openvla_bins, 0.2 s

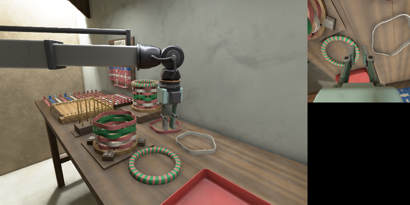R 52 79 557, -1 96 28, 93 -10 36, 17. Base. Camera 327, 0 -96 -28

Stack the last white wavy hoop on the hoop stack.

153 146 129 128 114 124 45 128 128 128
